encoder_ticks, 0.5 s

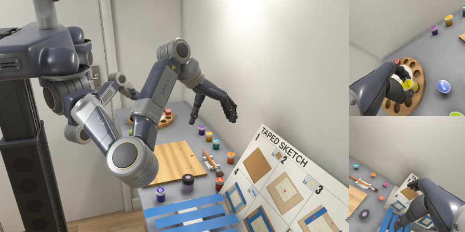R joints 58 76 -55 112 61 -100 38, 474 -257 304, 0 0 -100, 100 -1 0, 96, tips 15 -12 123, 21 106 124, 4 106 125, -13 107 122, -28 104 102. L joints 75 -12 -35 128 7 -82 -22, 348 340 73, 1 1 -100, -95 -32 -1, 23, tips 15 -27 124, 24 -66 125, 6 -64 125, -10 -42 56, -22 -41 51. Torso joints 613. Base. Camera 188 -998 673, 21 89 -41, 97 -24 -2
2707,2908,1426,3325,2740,905,2478,96,15,-12,123,21,106,124,4,106,125,-13,107,122,-28,104,102,2898,1907,1650,3500,2129,1112,1792,23,15,-27,124,24,-66,125,6,-64,125,-10,-42,56,-22,-41,51,613,0,0,2048

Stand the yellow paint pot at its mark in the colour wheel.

2707,2907,1427,3325,2740,905,2478,96,15,-12,123,21,106,124,4,106,125,-13,107,122,-28,104,102,2895,1899,1653,3495,2122,1122,1787,8,16,-40,121,23,-59,123,6,-58,123,-11,-42,56,-21,-41,51,613,0,0,2048
